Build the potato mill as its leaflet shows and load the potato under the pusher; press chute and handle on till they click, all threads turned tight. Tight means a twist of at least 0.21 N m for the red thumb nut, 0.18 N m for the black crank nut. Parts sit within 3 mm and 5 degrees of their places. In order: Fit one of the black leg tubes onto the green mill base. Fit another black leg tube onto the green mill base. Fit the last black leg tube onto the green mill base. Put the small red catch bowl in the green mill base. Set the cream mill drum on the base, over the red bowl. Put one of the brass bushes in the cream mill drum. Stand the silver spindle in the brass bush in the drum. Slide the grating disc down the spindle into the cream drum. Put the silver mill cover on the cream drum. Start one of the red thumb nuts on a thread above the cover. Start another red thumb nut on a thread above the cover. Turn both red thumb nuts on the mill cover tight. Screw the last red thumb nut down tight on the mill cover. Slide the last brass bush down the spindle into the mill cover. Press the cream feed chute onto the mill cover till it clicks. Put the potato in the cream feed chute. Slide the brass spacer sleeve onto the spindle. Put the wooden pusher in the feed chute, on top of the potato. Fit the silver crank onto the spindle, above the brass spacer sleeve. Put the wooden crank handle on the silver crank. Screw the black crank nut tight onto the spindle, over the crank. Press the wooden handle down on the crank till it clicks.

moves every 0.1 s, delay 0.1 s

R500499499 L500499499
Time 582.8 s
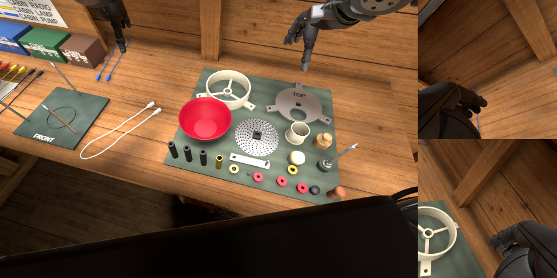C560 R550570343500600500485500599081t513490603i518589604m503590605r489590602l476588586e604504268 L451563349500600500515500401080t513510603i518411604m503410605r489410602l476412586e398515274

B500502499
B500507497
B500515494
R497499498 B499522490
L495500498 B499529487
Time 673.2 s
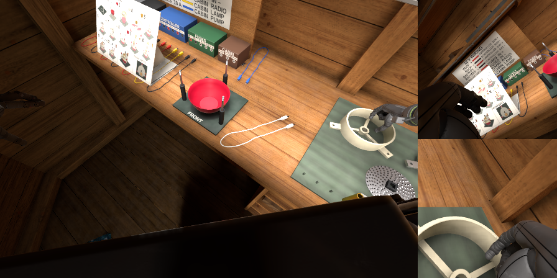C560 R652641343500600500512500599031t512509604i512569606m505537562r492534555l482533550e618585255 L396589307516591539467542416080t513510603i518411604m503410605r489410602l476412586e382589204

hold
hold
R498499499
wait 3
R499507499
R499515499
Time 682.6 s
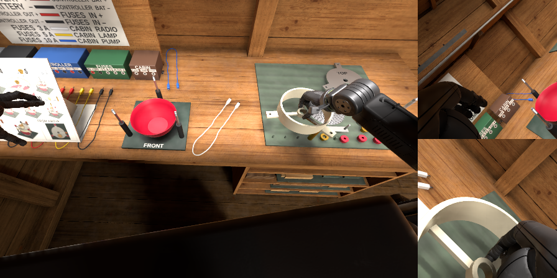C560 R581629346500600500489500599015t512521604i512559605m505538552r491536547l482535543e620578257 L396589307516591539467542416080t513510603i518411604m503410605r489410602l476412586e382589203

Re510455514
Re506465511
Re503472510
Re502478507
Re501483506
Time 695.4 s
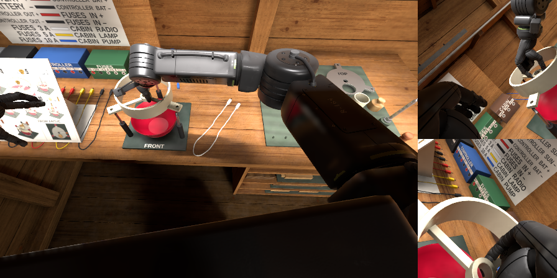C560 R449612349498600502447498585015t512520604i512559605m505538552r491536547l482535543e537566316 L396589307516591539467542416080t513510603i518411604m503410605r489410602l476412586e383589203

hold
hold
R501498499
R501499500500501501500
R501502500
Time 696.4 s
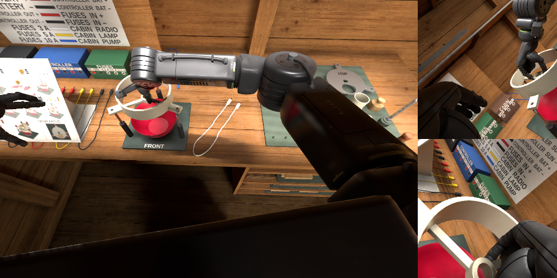C560 R448614350498600501448498585015t512520604i512559605m505538552r491536547l482535543e537567315 L396589307516591539467542416080t513510603i518411604m503410605r489410602l476412586e383589203

Rt504524492i504475490
hold
hold
R501500499
R501497499
R501494499
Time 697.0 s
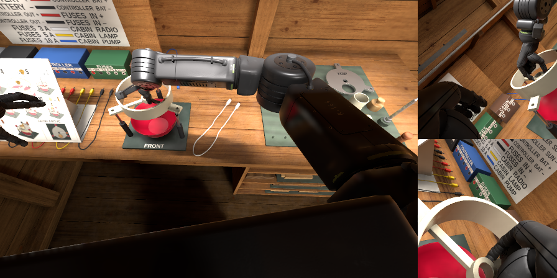C560 R448615350498600501447498585015t512521604i512559605m505538552r491536547l482535543e537568315 L396589307516591539467542416080t513510603i518411604m503410605r489410602l476412586e383589203

R501491499
R502489499
R502488499501500501500
hold
hold
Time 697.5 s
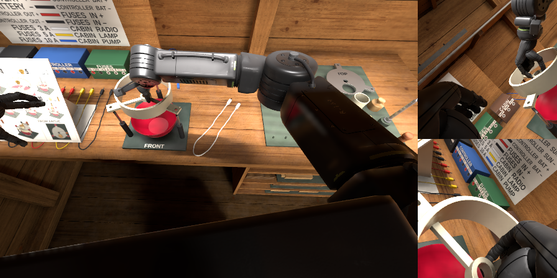C560 R448612350497600502447497585015t514520605i512558605m505538552r491536547l482535543e537567315 L396589307516591539467542416080t513510603i518411604m503410605r489410602l476412586e384589203

R501496499
hold
Rt501524493
hold
R502498499500501500500
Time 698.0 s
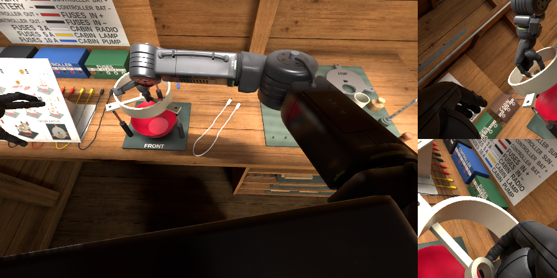C560 R448612350497600502447497585016t513520605i512558605m505538552r491536547l482535543e538567315 L396589307516591539467542416080t513510603i518411604m503410605r489410602l476412586e384589203

R502499499500501499500e496497500
R501501498499502498500e494498499
R501501498499502498500t502526491i504476491e494498499
R501501498500502498500e494499499
Re495498500
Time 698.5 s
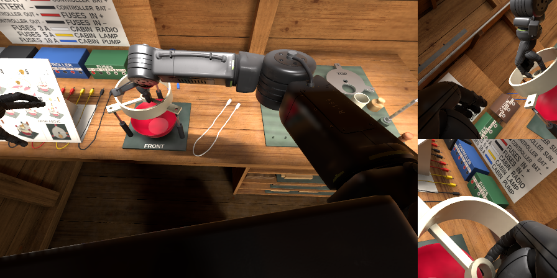C560 R448613350499600501449499586016t513520605i513558605m505538552r491536547l482535543e536566315 L396589307516591539467542416080t513510603i518411604m503410605r489410602l476412586e384589203

hold
hold
hold
R501498499498500501500
R501498499497499501500
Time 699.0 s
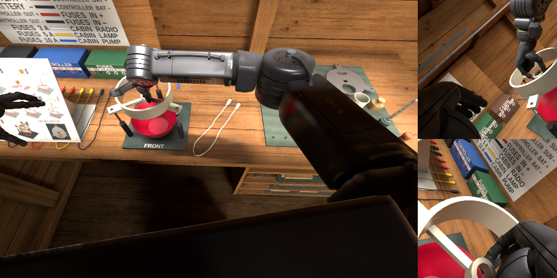C560 R448613350500600501450499587015t512520605i513558605m505538552r491536547l482535543e536566315 L396589307516591539467542416080t513510603i518411604m503410605r489410602l476412586e383589203

hold
Rt503525492
hold
hold
hold
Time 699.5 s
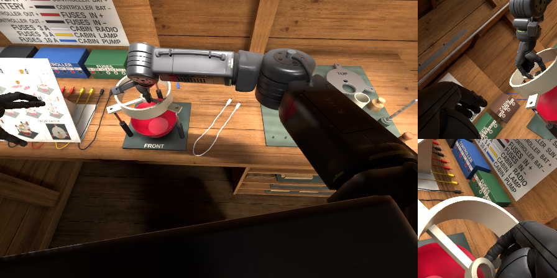C560 R448613350499600499449501586015t512520605i513558605m505538552r491536547l482535543e536566315 L396589307516591539467542416080t513510603i518411604m503410605r489410602l476412586e383589203

R502499499
R502500499
R501500499
R501501499
R501503499
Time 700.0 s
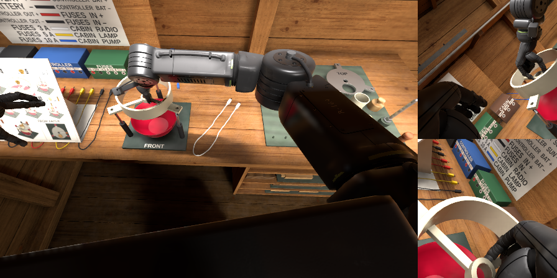C560 R448614350499600499449501586015t512520605i513558605m505538552r491536547l482535543e536566315 L396589307516591539467542416080t513510603i518411604m503410605r489410602l476412586e383589203

R501504499
R501504499
R501504499
hold
hold
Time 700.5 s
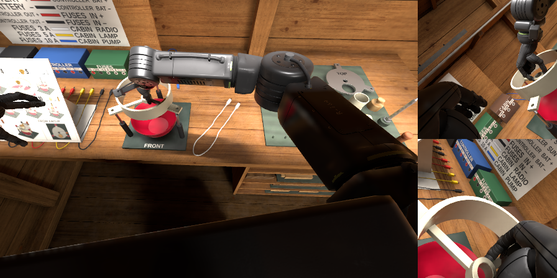C560 R448615350499600499449501586015t512520605i513558605m505538552r491536547l482535543e535567316 L396589307516591539467542416080t513510603i518411604m503410605r489410602l476412586e383589203

R501501499t504525492
R502498499
R502495499
R502492498
R502489498
R502488498
R502490498
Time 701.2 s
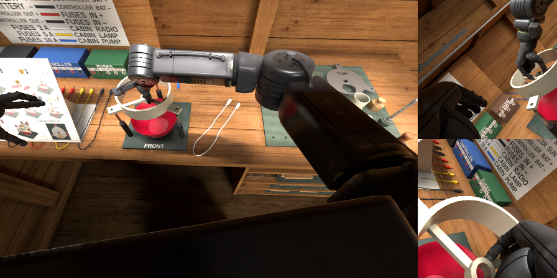C560 R449613350499600499449501586015t513520605i513558605m505538552r491536547l482535543e536566315 L396589307516591539467542416080t513510603i518411604m503410605r489410602l476412586e384589203

hold
R501496499
hold
hold
hold
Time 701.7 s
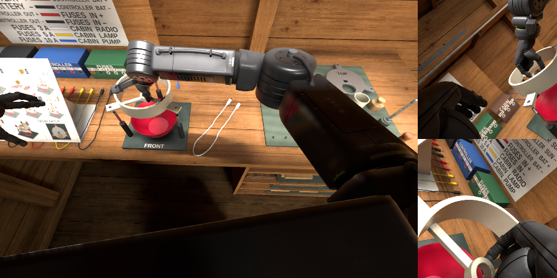C560 R449612350499600499449501586015t513520605i513558605m505538552r491536547l482535543e536566315 L396589307516591539467542416080t513510603i518411604m503410605r489410602l476412586e383589203

R501499499500501501500
R501500499500502501500
R501501499500503500500
R501501499500503500500
hold
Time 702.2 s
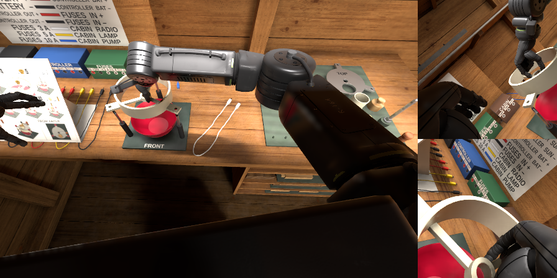C560 R448612350499600499451501587015t513520605i513558605m505538552r491536547l482535543e536566315 L396589307516591539467542416080t513510603i518411604m503410605r489410602l476412586e383589203

R501499499
R502498499501501500500
hold
hold
hold
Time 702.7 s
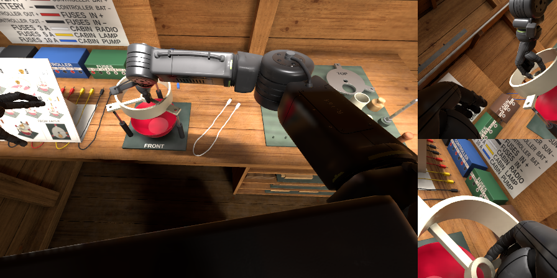C560 R448613350499600499453500588015t513520605i513558605m505538552r491536547l482535543e535566315 L396589307516591539467542416080t513510603i518411604m503410605r489410602l476412586e383589203

R501498499500500499500
R501499499
R501499499500500499500
R501500498
R501502498
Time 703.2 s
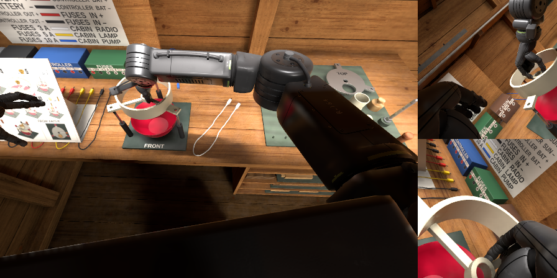C560 R448614350500600499453501588015t513520605i513558605m505538552r491536547l482535543e535566315 L396589307516591539467542416080t513510603i518411604m503410605r489410602l476412586e383589203

R502503498
R502504499
R502504499
R501503499
hold
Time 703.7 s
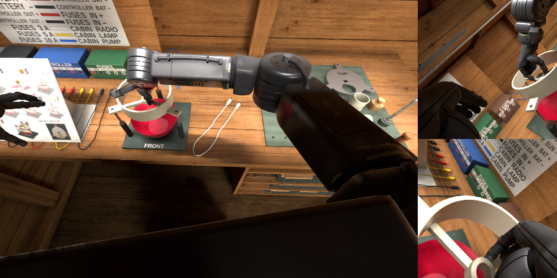C560 R449616350500600499453501588015t513520605i513558605m505538552r491536547l482535543e535568315 L396589307516591539467542416080t513510603i518411604m503410605r489410602l476412586e383589203

hold
hold
hold
R501502499
R501506499500500499500
R501513499
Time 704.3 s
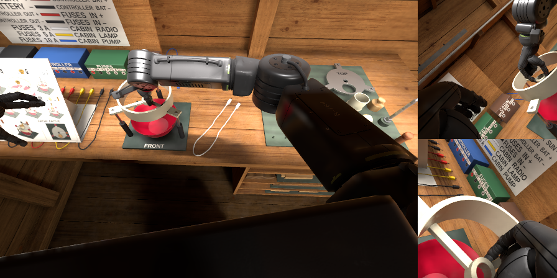C560 R448617350500600499453501588015t513520605i513558605m505538552r491536547l482535543e535568315 L396589307516591539467542416080t513510603i518411604m503410605r489410602l476412586e383589203

R501518499e496507497
R502523499e496509497
R502524499e496511496
R502523498e496511496
R501519499
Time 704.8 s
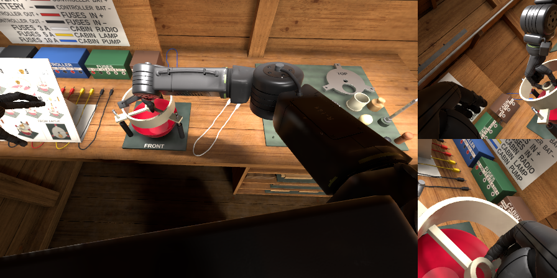C560 R448626350502600499453502588015t514520605i513558605m505538552r491536547l482535543e533572313 L396589307516591539467542416080t513510603i518411604m503410605r489410602l476412586e383589203

R501514498
R501509498
R501504499
hold
hold
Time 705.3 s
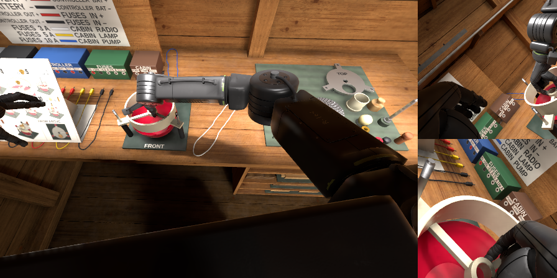C560 R448632350501600499453502588015t514520605i513558605m505538552r491536547l482535543e532575312 L396589307516591539467542416080t513510603i518411604m503410605r489410602l476412586e384589203

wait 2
R501500499t501520494i502482494
Rt500507499i500494499
Rt500499500i500501500
R502499499
Rt501498500i501502500
Rt500498500i500502500
Rt500493499i500505500m500500502r500499501l500500501
Rt500490499i500510500m500499505r500499504l500500502
Rt500493499i500509500m500498506r500499503l501498504
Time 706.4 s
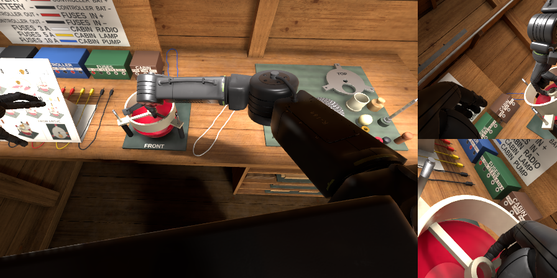C560 R448632350501600499453502588027t513512605i513566605m505537554r491535549l481535544e532575312 L396589307516591539467542416080t513510603i518411604m503410605r489410602l476412586e383589203

Rt499497500i499504500m500499506r501498503l500499503
Rm500500505r500499504l501498503
Rl501499502
R501498499r500501503l501499502
R501492499m500500501r500500502
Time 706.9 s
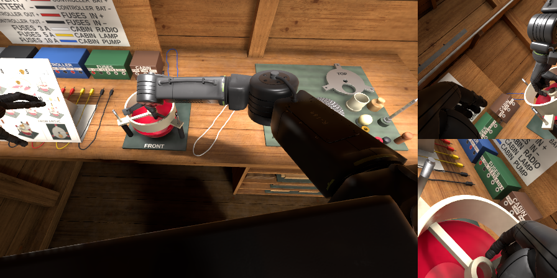C560 R448632350501600499453502588032t513509604i512570605m505536561r491534554l482533548e532575312 L396589307516591539467542416080t513510603i518411604m503410605r489410602l476412586e383589203

R501484499l500500501
R501475499l500500501
R501469499
R501471499
R501477499
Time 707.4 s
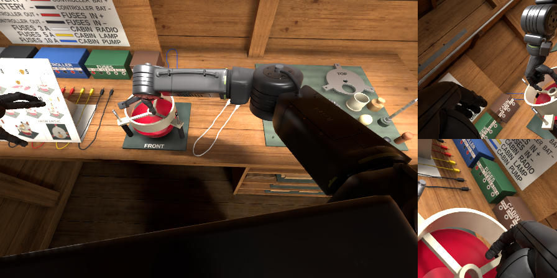C560 R448624350501600499453501588031t512509605i512570605m505536562r492534555l482532550e533572313 L396589307516591539467542416080t513510603i518411604m503410605r489410602l476412586e383589203

hold
R502493500
hold
hold
R501499499
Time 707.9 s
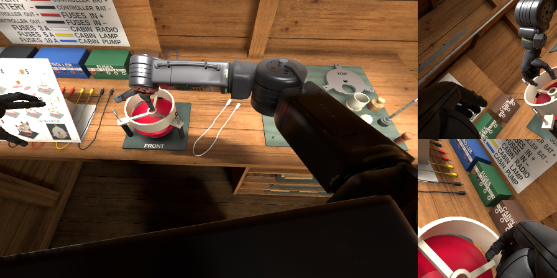C560 R448620350501600499453502588031t512509605i512570605m505536562r492534555l482532550e534570314 L396589307516591539467542416080t513510603i518411604m503410605r489410602l476412586e383589203

hold
hold
hold
R501500499
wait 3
R501499499
Rt500498501i501503501m500500504
Rt500492501i503509501m499504519
Rt500486499i505513500m499523536
Rt500484498i505515498m500544537
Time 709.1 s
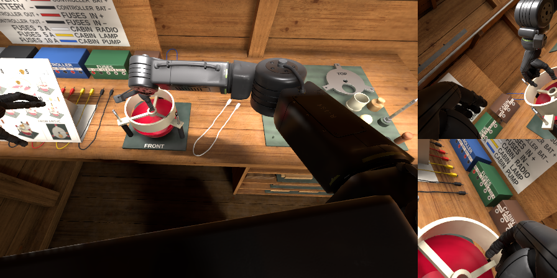C560 R448620350501600499453502588040t512504605i514576606m504537574r492534555l482532550e534570314 L396589307516591539467542416080t513510603i518411604m503410605r489410602l476412586e383589203

Rt500488498i503510498m501547523
Ri503506499m501533507
Rm501516500
hold
Rm500502500
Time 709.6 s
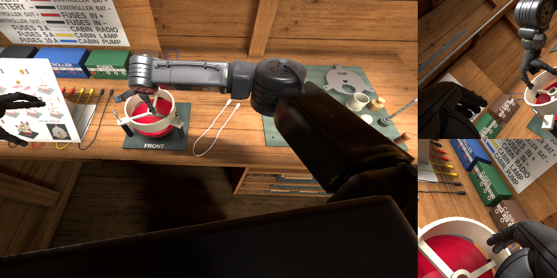C560 R448620350501600499453502588081t512490603i519589604m505588605r492534555l482532550e534570314 L396589307516591539467542416080t513510603i518411604m503410605r489410602l476412586e383589203

R502498499t500507501i500498501m500497500
R504490499t500512501i500492501m500491500e503493502
R509481499t500514501i500488501m500488500e507487505
R523471498500499500500t500512500i500488500m500488500
R538467498500498500500t500511500i500490500m500488500e539477510
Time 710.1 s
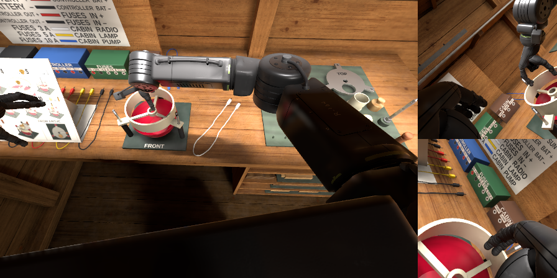C560 R451615350501600499453501588061t513504605i520577606m505578605r492534555l482532550e537566316 L396589307516591539467542416080t513510603i518411604m503410605r489410602l476412586e384589203

R553470500500497500500t500506500i500490500m500489500e554474509
R563478502499497500500t500508500i500497500m500497500e561479505
R568487504499496500500t501523496i500491499m500492498r500500498l500501499e566487499
R570493506499496500500t500501500i500497500m500498500r500500501l500501500e565492494
R570498507499495500500t501513498i500491499m500490499r500500499l500500499
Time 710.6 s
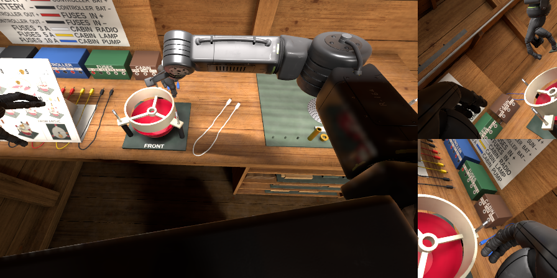C560 R472607351501600499449501586032t513522603i520566605m505567604r492534554l482533549e556560318 L396589307516591539467542416080t513510603i518411604m503410605r489410602l476412586e383589203

R570501508499495500500t500489501i500501500m500501501r500500501l500500501
R570504507500495500500
R571506507500494500500
R571508505500494500500
R570509503500494500500
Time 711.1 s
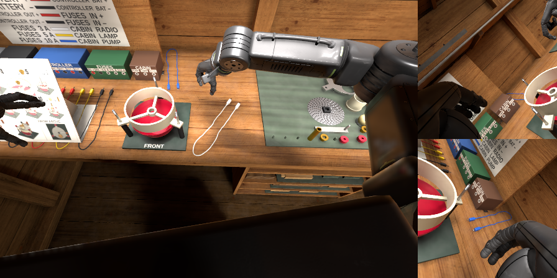C560 R501608354500600500443500582040t513513604i520566605m505566605r492534555l482533550e583559311 L396589307516591539467542416080t513510603i518411604m503410605r489410602l476412586e383589203

R569510500500494500500
R569511497500494500500
R569513494499494500500
R568513492499494500500
R567514489500494500500
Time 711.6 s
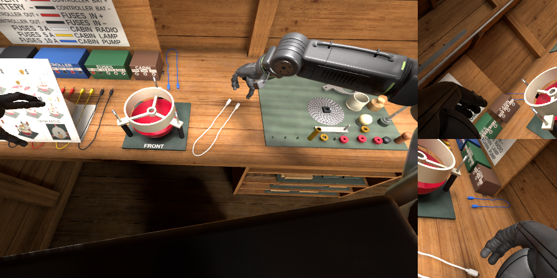C560 R532613354500600499435500576041t513512604i520566605m505567605r492534555l482533550e607560292 L396589307516591539467542416080t513510603i518411604m503410605r489410602l476412586e383589203

R567514487500494500500
R566515484500494500500
R566516483500495500500
R565517481500495500500
R564518481500495500500
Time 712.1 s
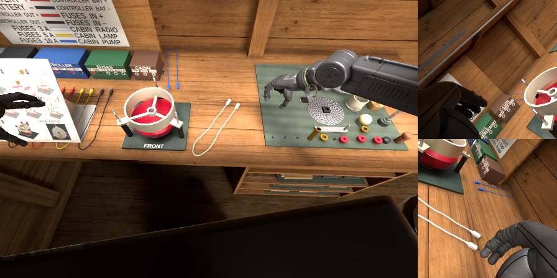C560 R557619348499600500429500571041t513512604i520566605m505567605r492534555l482533550e618559278 L396589307516591539467542416080t513510603i518411604m503410605r489410602l476412586e383589203

R564518480500495499500
R564519480500495499500
R563521480500495500500
R563523481500495500500
R562525483500496500500
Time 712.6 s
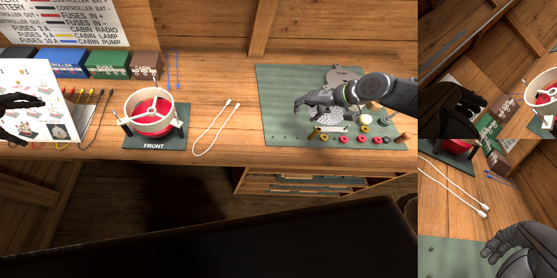C560 R583628340499600500424500565041t513512604i520566605m505567605r492534555l482533550e624556263 L396589307516591539467542416080t513510603i518411604m503410605r489410602l476412586e383589203

R561526485500497499500
R554527488501498499500
R546528491501498499500
R532525494
R520521496
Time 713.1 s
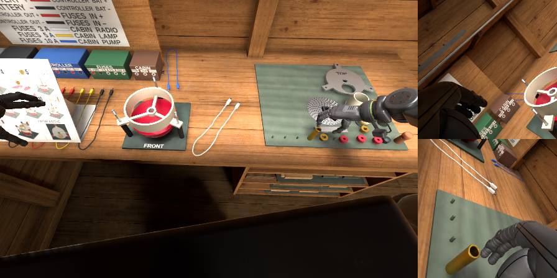C560 R606639335499600500422500562042t513512604i520566605m505567605r492534555l482533550e624556260 L396589307516591539467542416080t513510603i518411604m503410605r489410602l476412586e382589203

R510513498
hold
hold
hold
hold
hold
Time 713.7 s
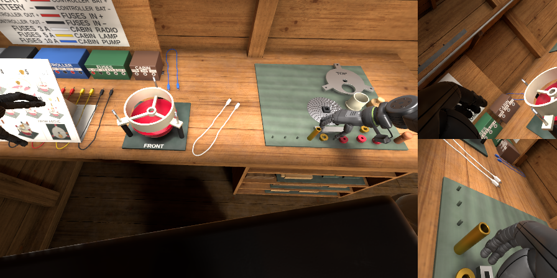C560 R610644335500600500422500562042t513512604i520566605m505567605r492534555l482533550e624558262 L396589307516591539467542416080t513510603i518411604m503410605r489410602l476412586e382589203

R499499499
R498499499
hold
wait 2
R500504499
R499510499500501501500
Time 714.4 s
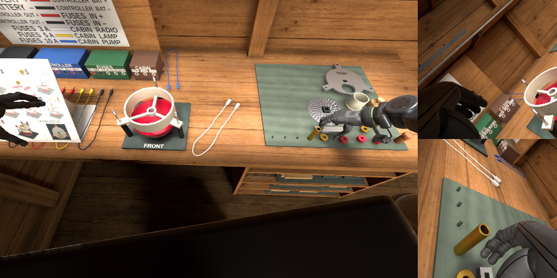C560 R609644335500600500422500562042t513512604i520566605m505567605r492534555l482533550e624558262 L396589307516591539467542416080t513510603i518411604m503410605r489410602l476412586e382589203

R499516498
R499518498
R500517498500500500500
R500514499
hold
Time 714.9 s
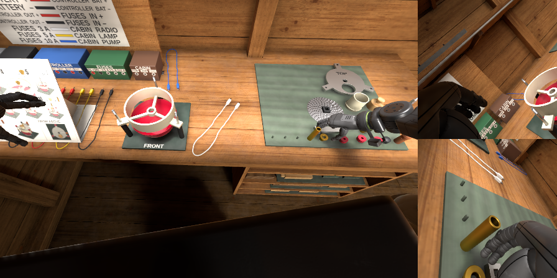C560 R609649335499600500422499563042t513512604i520566605m505567605r492534555l482533550e623561264 L396589307516591539467542416080t513510603i518411604m503410605r489410602l476412586e382589203

hold
R500501499
Rt500504500i500498500m500497500
Rt500506500i500495500m500495500
Rm500495500
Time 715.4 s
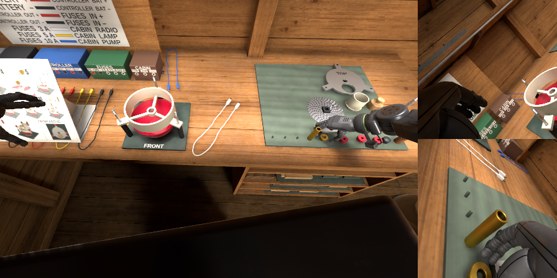C560 R609652335499600500422500563041t513513604i520566605m505566605r492534555l482533550e622562265 L396589307516591539467542416080t513510603i518411604m503410605r489410602l476412586e382589203

Rt500504500i500495500m500495500
Rt500504500i500496500m500495500
Ri500496500m500495500
Rt500504500i500496500m500495500
Rt500504500i500496500m500495500
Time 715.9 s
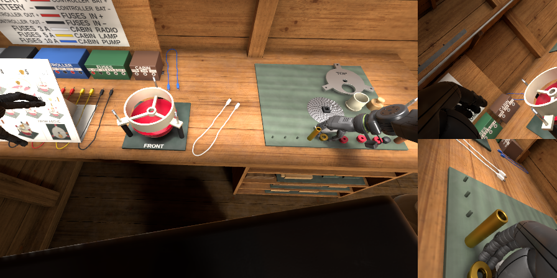C560 R609652335499600500422500563026t513519604i520558605m505558605r492534555l482533550e622562265 L396589307516591539467542416080t513510603i518411604m503410605r489410602l476412586e382589203

Rt500499500i500498500m500501500
Rt500504499m500498499l501500499
R500498499t500507498m500497498r500500498l501500498
R500491499t500507499
R500483499i500498499m500497499r500500497l500500498
R500478499t500505499i500497499l500500498
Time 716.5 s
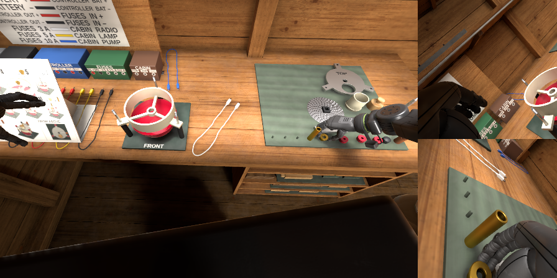C560 R609651334499600500422500563024t513521604i520557606m505556605r492534554l482533548e623561264 L396589307516591539467542416080t513510603i518411604m503410605r489410602l476412586e382589203

R500479499r500500498
R500486499r500501498l500501498
R500492499
hold
Rt501506499r500501499
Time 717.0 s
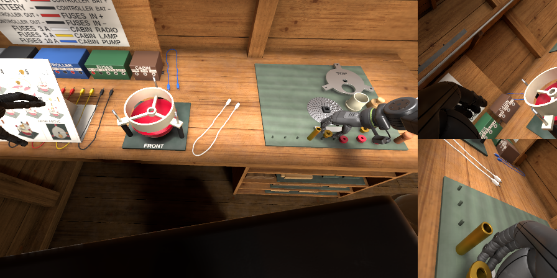C560 R609644335499600500422500563023t513520604i520557605m505556605r492534551l482534546e624558262 L396589307516591539467542416080t513510603i518411604m503410605r489410602l476412586e382589203

hold
hold
R499489499
R497477500
R492460500
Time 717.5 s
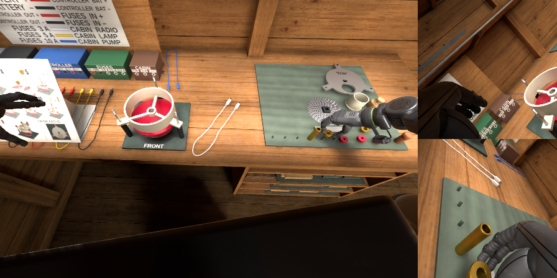C560 R609643335499600500422500563023t513521604i520557605m505556605r492535550l482534545e624557261 L396589307516591539467542416080t513510603i518411604m503410605r489410602l476412586e382589203

R484449500
R470445501
R457449503
R446459504
R438468505
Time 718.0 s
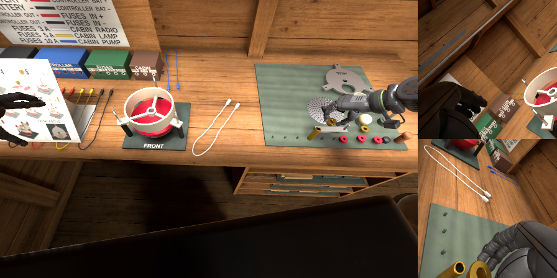C560 R601625335500600500422500563023t513521604i520557605m505556605r492535550l482534545e626552255 L396589307516591539467542416080t513510603i518411604m503410605r489410602l476412586e382589203

R434476506
R431482506
R430486505
R429489505
R429491505
